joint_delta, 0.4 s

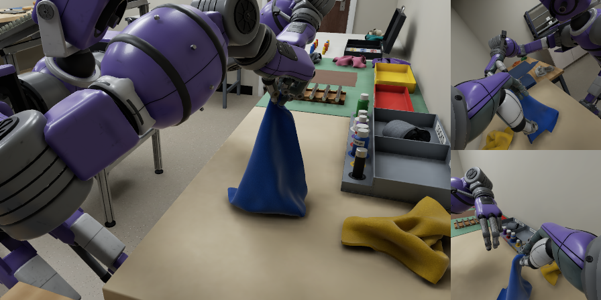R joints 134 35 -70 103 95 -60 49, 509 51 253, -17 49 -86, 84 53 14, 0, tips 14 39 125, 23 52 126, 7 47 126, -10 43 56. L joints 124 54 -58 86 135 -95 -47, 473 182 232, -10 -25 -96, 8 96 -26, 60, tips 15 -9 124, 23 -84 125, 6 -84 125, -10 -40 66. Torso joints 301. Base. Camera 629 -566 455, -30 84 -45, 94 34 0

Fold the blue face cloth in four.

R500500500500500500500501t504532485i496485493m498486492r500500500 L500500500500500500500501t500500500i500500500m500500499r500500499 B500500500
